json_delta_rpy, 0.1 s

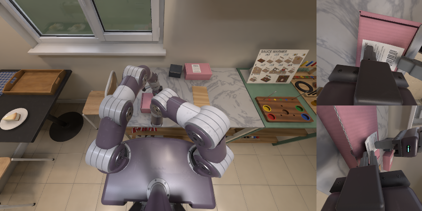R 452 19 113, 84 0 -55, 55 1 84, 8. L 547 12 96, 6 -21 -98, -100 1 -6, 0. Base. Camera 9 3 861, 50 1 -86, 3 -100 0

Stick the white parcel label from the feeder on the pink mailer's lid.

{"right": {"position": {"x": -8.5, "y": 0.3, "z": 6.4}, "grip": 0.10}}
